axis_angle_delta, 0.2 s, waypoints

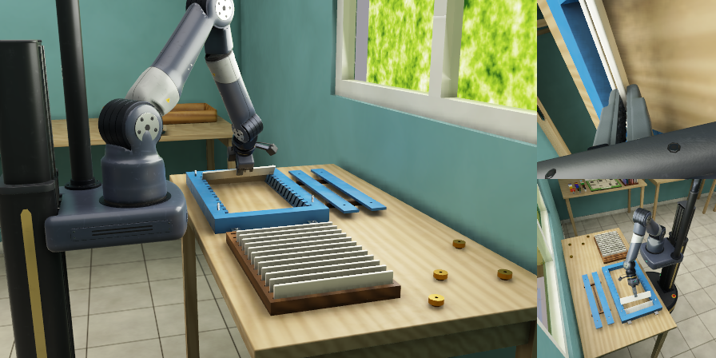R 396 371 43, 5 70 -71, -1 -71 -70, 5. Base. Camera 5 -1312 448, 27 93 -24, 96 -28 0

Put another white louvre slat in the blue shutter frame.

position: -0.1 0.6 -0.6; rotation: 0.13 0.66 0.74 0.7; gripper: 0.0
base: 0.0 0.0 0.0
